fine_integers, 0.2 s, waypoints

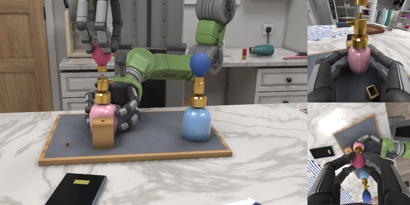R 557 3 198, 0 0 -100, -99 10 0, 14, tips 19 -14 146, 18 16 146, -18 15 146, -18 -16 146. L 550 4 45, 96 -11 -26, -11 -99 0, 49, tips 19 33 146, 18 -32 146, -18 -31 146, -18 33 146. Base. Camera 1190 195 297, -94 -13 -31, -14 99 1
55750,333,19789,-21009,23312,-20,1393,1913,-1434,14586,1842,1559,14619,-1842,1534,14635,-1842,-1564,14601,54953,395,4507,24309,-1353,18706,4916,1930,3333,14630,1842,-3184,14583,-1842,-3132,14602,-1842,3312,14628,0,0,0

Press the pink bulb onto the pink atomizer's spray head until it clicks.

55754,339,19805,-21029,23307,13,0,1843,245,13807,1842,-964,13413,-1842,-978,13403,-1842,898,13467,54942,393,4522,24295,-1343,18717,3424,1836,1121,14023,1742,196,13293,-1942,135,13407,-1942,-31,13599,8,3,1
